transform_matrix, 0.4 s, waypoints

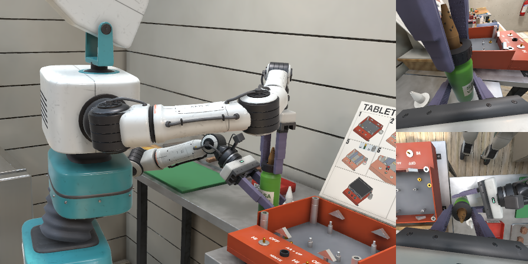R 529 -101 162, 0 0 -100, -5 100 0, 56. L 540 -117 55, 42 -75 -51, -87 -49 0, 57. Base. Camera -167 -1221 572, 38 90 -24, 92 -38 4
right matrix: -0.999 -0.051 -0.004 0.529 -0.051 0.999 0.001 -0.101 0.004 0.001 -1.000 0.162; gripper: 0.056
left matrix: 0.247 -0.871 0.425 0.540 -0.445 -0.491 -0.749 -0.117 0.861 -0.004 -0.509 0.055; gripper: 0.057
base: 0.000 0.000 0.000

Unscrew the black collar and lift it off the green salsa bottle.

right matrix: -0.894 -0.447 -0.004 0.529 -0.447 0.894 0.000 -0.101 0.004 0.001 -1.000 0.162; gripper: 0.066
left matrix: 0.249 -0.872 0.422 0.539 -0.440 -0.490 -0.752 -0.117 0.863 0.001 -0.505 0.055; gripper: 0.049
